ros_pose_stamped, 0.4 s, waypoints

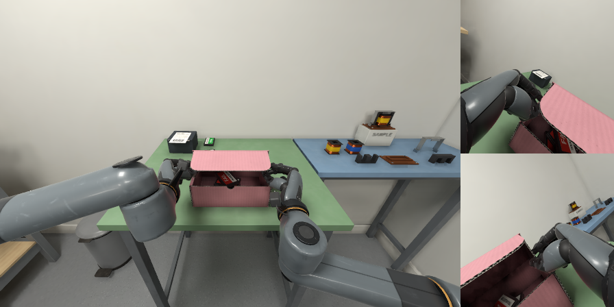R 549 -109 117, 84 50 -21, 54 -79 30, 4, tips 18 36 124, 25 59 127, 6 54 124, -14 43 56. L 553 114 122, 74 -51 -44, -62 -78 -12, 5, tips 18 -35 124, 25 -59 126, 6 -54 125, -14 -42 57. Base. Head 0 30. Camera 139 0 411, 87 1 -50, 1 -100 0
right_pose: {position: {x: 0.5485, y: -0.1091, z: 0.1171}, orientation: {x: -0.710, y: -0.319, z: -0.624, w: 0.069}}
right_gripper: {position: 0.0042}
right_thumb: {thumb_x: 0.0176, thumb_y: 0.0358, thumb_z: 0.1241}
right_index: {index_x: 0.0245, index_y: 0.0593, index_z: 0.1267}
right_middle: {middle_x: 0.0056, middle_y: 0.0537, middle_z: 0.1242}
right_ring: {ring_x: -0.0136, ring_y: 0.0429, ring_z: 0.0561}
left_pose: {position: {x: 0.5527, y: 0.1142, z: 0.1216}, orientation: {x: 0.789, y: -0.309, z: 0.516, w: 0.123}}
left_gripper: {position: 0.0052}
left_thumb: {thumb_x: 0.0176, thumb_y: -0.0348, thumb_z: 0.1239}
left_index: {index_x: 0.0245, index_y: -0.0590, index_z: 0.1265}
left_middle: {middle_x: 0.0056, middle_y: -0.0538, middle_z: 0.1247}
left_ring: {ring_x: -0.0135, ring_y: -0.0423, ring_z: 0.0567}
base: {forward: 0.0000, left: 0.0000, turn_left: 0.000}
head: {pan: 0.007, tilt: 0.520}

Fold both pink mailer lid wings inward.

right_pose: {position: {x: 0.5485, y: -0.1051, z: 0.1131}, orientation: {x: -0.714, y: -0.329, z: -0.614, w: 0.075}}
right_gripper: {position: 0.0086}
right_thumb: {thumb_x: 0.0182, thumb_y: 0.0329, thumb_z: 0.1243}
right_index: {index_x: 0.0248, index_y: 0.0618, index_z: 0.1262}
right_middle: {middle_x: 0.0056, middle_y: 0.0563, middle_z: 0.1246}
right_ring: {ring_x: -0.0134, ring_y: 0.0425, ring_z: 0.0564}
left_pose: {position: {x: 0.5527, y: 0.1102, z: 0.1196}, orientation: {x: 0.791, y: -0.316, z: 0.507, w: 0.131}}
left_gripper: {position: 0.0097}
left_thumb: {thumb_x: 0.0179, thumb_y: -0.0319, thumb_z: 0.1241}
left_index: {index_x: 0.0247, index_y: -0.0621, index_z: 0.1259}
left_middle: {middle_x: 0.0056, middle_y: -0.0563, middle_z: 0.1245}
left_ring: {ring_x: -0.0135, ring_y: -0.0413, ring_z: 0.0567}
base: {forward: 0.0001, left: 0.0000, turn_left: 0.000}
head: {pan: -0.002, tilt: 0.529}
